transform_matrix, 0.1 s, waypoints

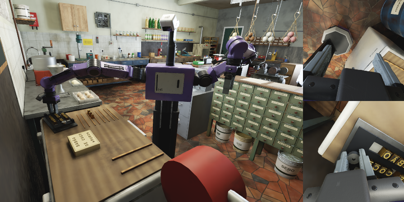R 240 -807 61, 0 0 -100, 0 100 0, 26. L 400 289 338, 1 0 -100, 87 -50 1, 94. Base. Camera 1220 -46 562, -93 -6 -36, -8 100 3
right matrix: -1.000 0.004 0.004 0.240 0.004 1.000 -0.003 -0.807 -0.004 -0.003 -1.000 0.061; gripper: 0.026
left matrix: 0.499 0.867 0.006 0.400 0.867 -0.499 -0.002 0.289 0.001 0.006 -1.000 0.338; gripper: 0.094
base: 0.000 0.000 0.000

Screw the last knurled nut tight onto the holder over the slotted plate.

right matrix: -0.881 0.473 0.008 0.240 0.473 0.881 0.001 -0.806 -0.007 0.005 -1.000 0.061; gripper: 0.000
left matrix: 0.499 0.867 0.006 0.400 0.867 -0.499 -0.003 0.290 0.000 0.006 -1.000 0.338
